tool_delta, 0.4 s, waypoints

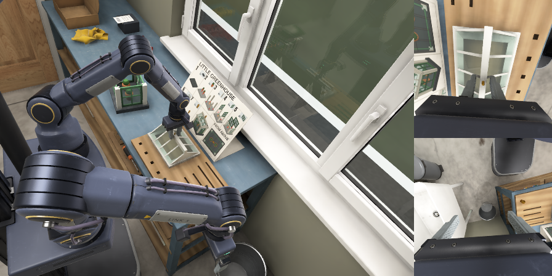R 122 740 259, 0 100 0, -42 0 91, 110. L 8 989 840, 0 100 0, -83 0 -55, 30. Base. Camera 1845, 12 76 64, 99 -16 0

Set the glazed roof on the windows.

R500500500 L500500500500500500479 B500500500
